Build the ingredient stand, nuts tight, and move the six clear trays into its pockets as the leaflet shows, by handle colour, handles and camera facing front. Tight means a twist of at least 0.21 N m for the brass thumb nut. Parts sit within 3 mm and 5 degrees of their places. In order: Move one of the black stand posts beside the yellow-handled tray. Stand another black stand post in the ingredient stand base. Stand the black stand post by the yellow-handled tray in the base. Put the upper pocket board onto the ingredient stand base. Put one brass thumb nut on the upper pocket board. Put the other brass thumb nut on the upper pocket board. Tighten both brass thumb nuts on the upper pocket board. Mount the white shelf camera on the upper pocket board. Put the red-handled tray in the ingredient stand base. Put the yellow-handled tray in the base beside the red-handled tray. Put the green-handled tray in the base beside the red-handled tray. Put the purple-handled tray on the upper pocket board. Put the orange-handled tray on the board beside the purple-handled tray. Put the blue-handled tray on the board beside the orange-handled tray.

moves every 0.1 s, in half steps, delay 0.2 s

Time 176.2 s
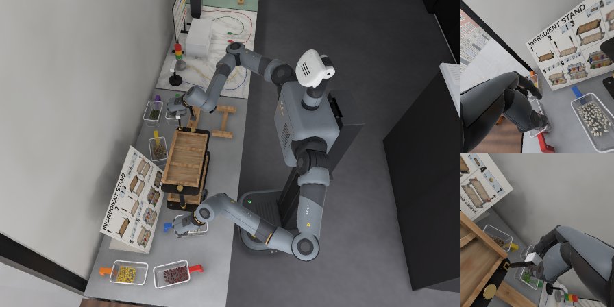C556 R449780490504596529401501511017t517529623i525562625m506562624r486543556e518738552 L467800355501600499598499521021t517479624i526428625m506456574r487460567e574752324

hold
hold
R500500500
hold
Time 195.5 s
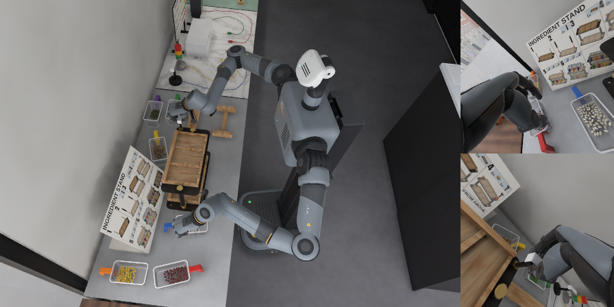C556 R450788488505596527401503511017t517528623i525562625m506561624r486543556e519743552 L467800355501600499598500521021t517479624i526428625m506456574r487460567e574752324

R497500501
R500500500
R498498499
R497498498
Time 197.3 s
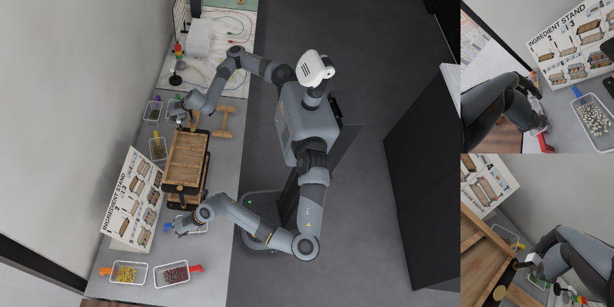C556 R449787489506596527401503511017t517529623i525562625m506562624r486543556e519743552 L467800356501600499598500521021t517479624i526428625m506456574r487460567e574752324

R500504500
hold
R500504500
R500504500
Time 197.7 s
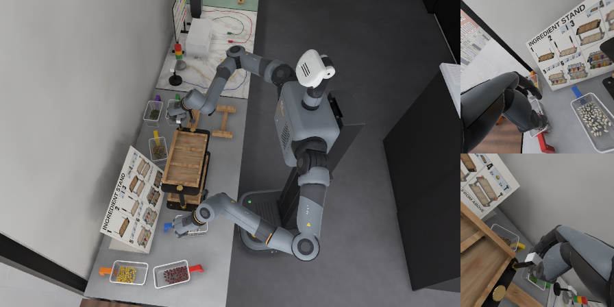C556 R449788489506596527401503511017t517529623i525562625m506562624r486543556e519743552 L467800356501600499598500521021t517479624i526428625m506456574r487460567e574752324

R500502500
R497500501
R496500502
hold
hold
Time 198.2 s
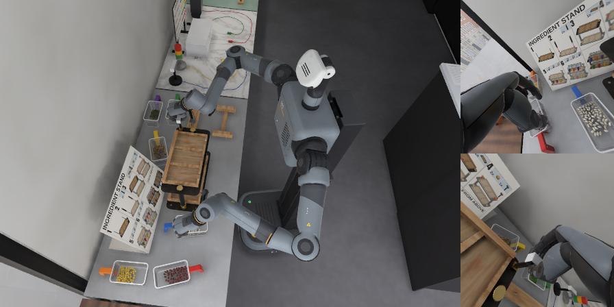C556 R449788489506596527401503511017t517529623i525562625m506562624r486543556e519743552 L467800355501600499598500521021t517479624i526428625m506456574r487460567e574752324

hold
R500498500
R500494500
R500490500
R500488500
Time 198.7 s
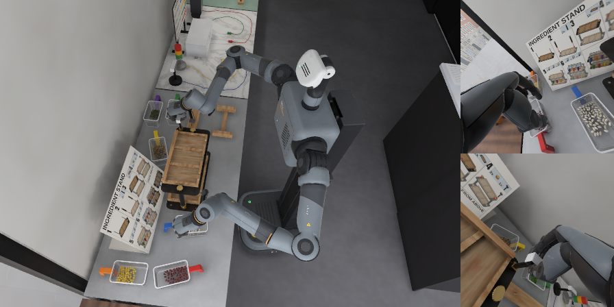C556 R449787489506596527401503511017t517529623i525562625m506562624r486543556e519743552 L467800356501600499598500521021t517479624i526428625m506456574r487460567e574752324

R500486500
R500486500
R500488500
R500488500
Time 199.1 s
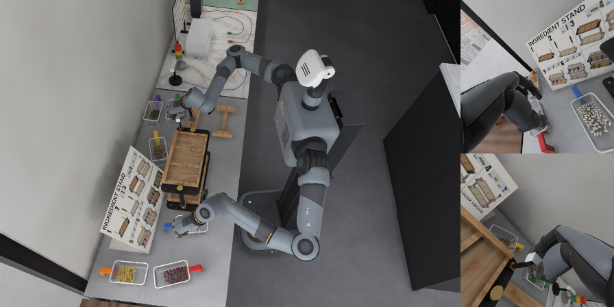C556 R449785489506596527401503511017t517529623i525562625m506562624r486543556e519742552 L467800355501600499598500521021t517479624i526428625m506456574r487460567e574752324

R500488500
R500488500
R500488500
R500496500
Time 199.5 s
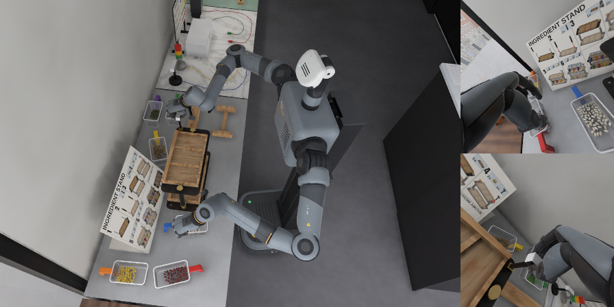C556 R449782489506596527401503511017t517529623i525562625m506562624r486543556e519741552 L467800355501600499598500521021t517479624i526428625m506456574r487460567e574752324

R500506500
R500512500
R500512500
R500500500
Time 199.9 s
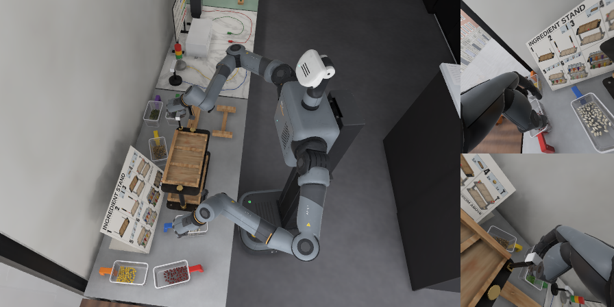C556 R449782489506596527401503511017t517529623i525562625m506562624r486543556e519741552 L467800355501600499598500521021t517479624i526428625m506456574r487460567e574752324

hold
R499500502
hold
hold
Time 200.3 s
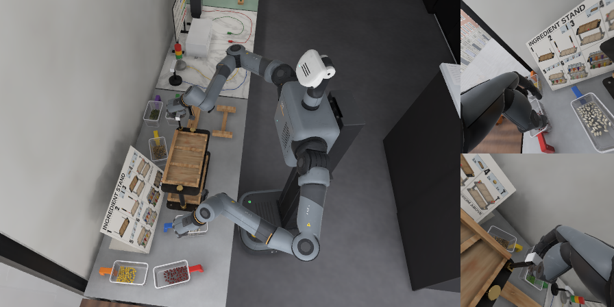C556 R449782489506596527401503511017t517529623i525562625m506562624r486543556e519741552 L466800356501600499598499521021t517479624i526428625m506456574r487460567e574752324

hold
R500494500
R500490500502502501500
R501490498502504504500
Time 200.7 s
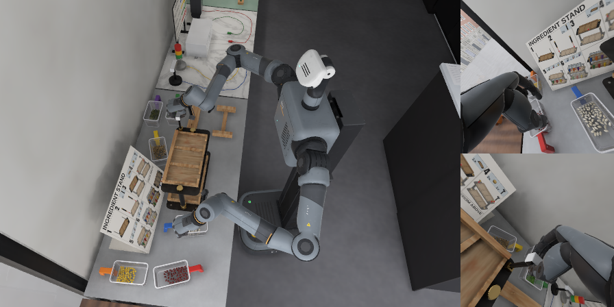C556 R449782489506596527401503511017t517529623i525562625m506562624r486543556e519741552 L467800356501600499598500521021t517479624i526428625m506456574r487460567e574752324

R502494497504502505500
hold
hold
hold
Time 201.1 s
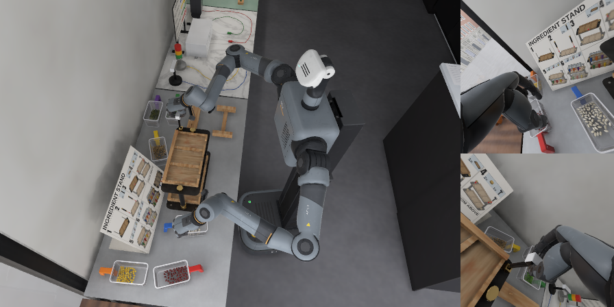C556 R449780489504596529401501512017t517529623i525562625m506562624r486543556e518741551 L467800355501600499598500521021t517479624i526428625m506456574r487460567e574752324

R501500503499500497500
R502500504498500496500
R505500503497500498500
R505500503497500498500
hold
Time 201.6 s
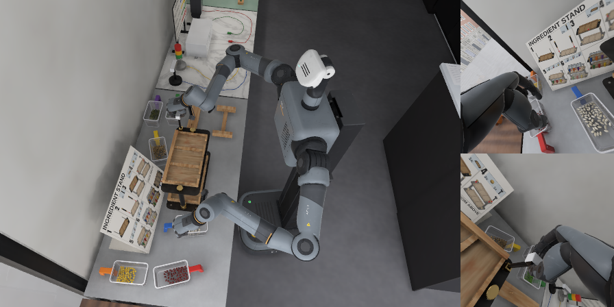C556 R449780489506596528401502512017t517529623i525562625m506562624r486543556e518741552 L467800355501600499598499521021t517479624i526428625m506456574r487460567e574752324

hold
hold
hold
hold
R501500498
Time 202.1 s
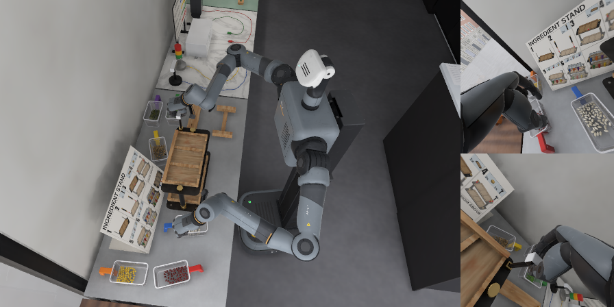C556 R450781489507596527401503512017t517529623i525562625m506562624r486543556e519740552 L467800355501600499598499521021t517479624i526428625m506456574r487460567e574752324

Rm500493498
hold
hold
R496498502
R495498504
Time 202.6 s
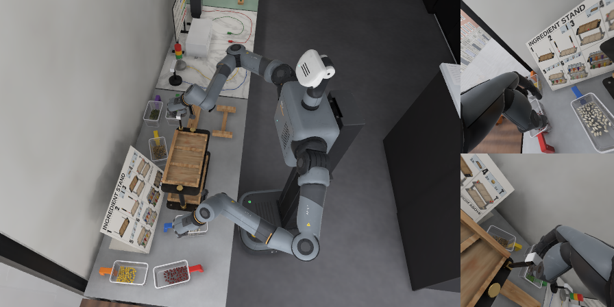C556 R450781489506596527401503512017t517529623i525562625m506562625r486543556e519741552 L467800355501600499598499521021t517479624i526428625m506456574r487460567e574752324

hold
R499500502
hold
hold
hold
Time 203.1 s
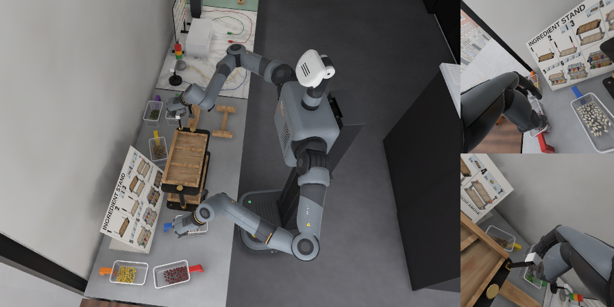C556 R449780490506596527401503512017t517529623i525562625m506562625r486543556e519740552 L467800355501600499598499521021t517479624i526428625m506456574r487460567e574752324

R503500499502500501500
R504500498505500503500
R505502496507500504500
R503504495507500504500
R502504497
hold
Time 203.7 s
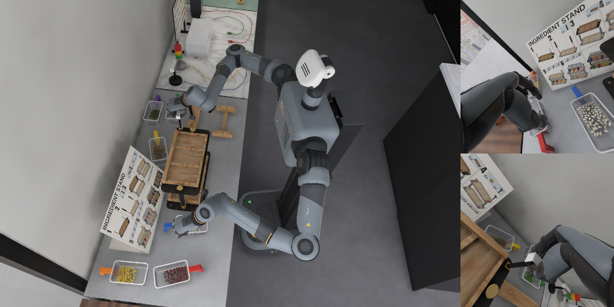C556 R450781489504595531401500512017t517529623i525562625m506562625r486543556e518741551 L467800355501600499598500521021t517479624i526428625m506456574r487460567e574752324

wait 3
R500500500
R500502500
R500504500
R502504501
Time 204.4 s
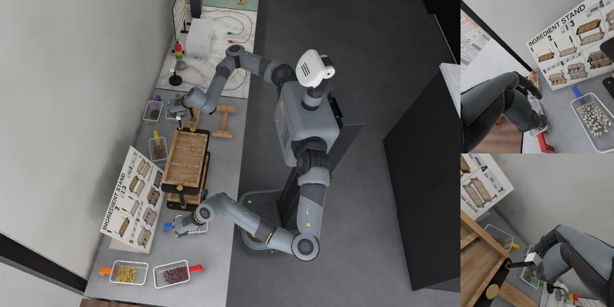C556 R450781489504595531401500512017t517529623i525562625m506562625r486543556e518741551 L467800355501600499598500521021t517479624i526428625m506456574r487460567e574752324

R502504501
hold
R500502500
R500504500
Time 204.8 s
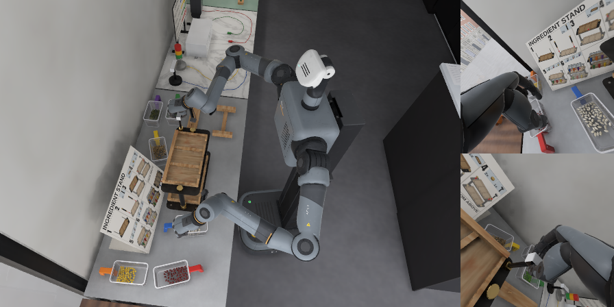C556 R450782489504595531401500512017t517529623i525562625m506562625r486543556e518742551 L467800356501600499598500521021t517479624i526428625m506456574r487460567e574752324

R500504500
R500504500
hold
R500502500
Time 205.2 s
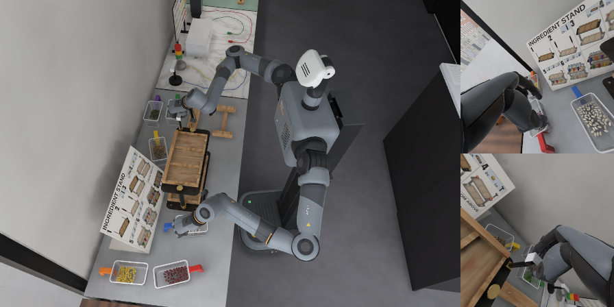C556 R450783489504595531401500512017t517529623i525562625m506562625r486543556e518742551 L467800355501600499598499521021t517479624i526428625m506456574r487460567e574752324

R500502500
R500504500
R500504500m500492497
hold
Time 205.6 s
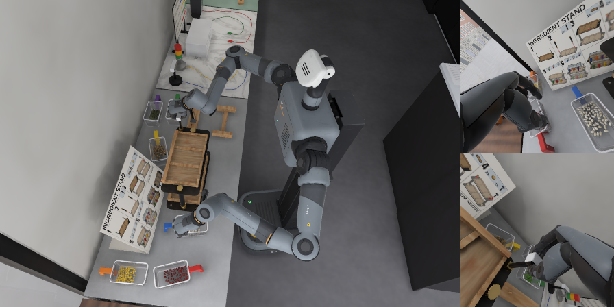C556 R450784489504595531401500512017t517529623i525562625m506562625r486543556e518742551 L467800355501600499598500521021t517479624i526428625m506456574r487460567e574752324

R500502500
R500504500
R502504501
R502502501
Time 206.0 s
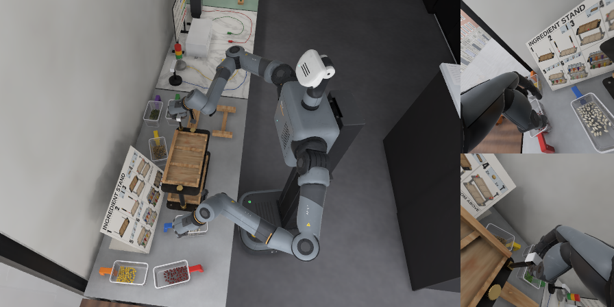C556 R450785489504595531401500512017t517529623i525562625m506562625r486543556e518743551 L467800355501600499598500521021t517479624i526428625m506456574r487460567e574752324

R500502500
R500504500
R500504500
R500504500
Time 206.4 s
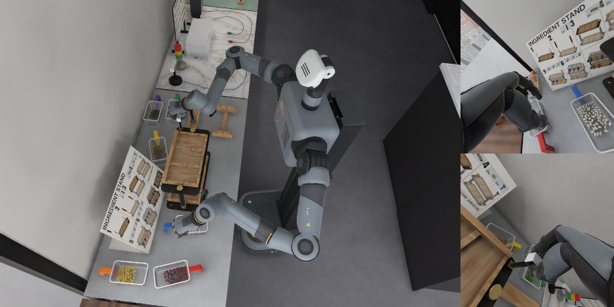C556 R450785489504595531401500512017t517529623i525562625m506562625r486543556e518743551 L467800356501600499598500521021t517479624i526428625m506456574r487460567e574752324

hold
R500502500
R500504500
hold
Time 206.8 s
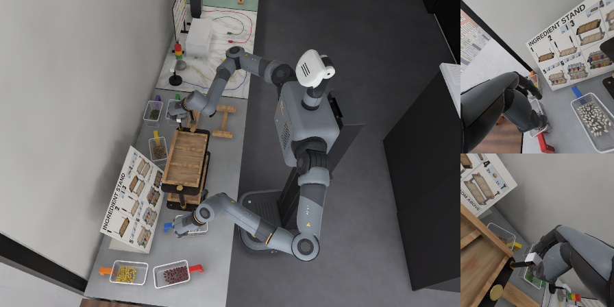C556 R450786489504595531401500512017t517529623i525562625m506562625r486543556e518743551 L467800355501600499598499521021t517479624i526428625m506456574r487460567e574752324

R500502500
R500504500
hold
R500502500
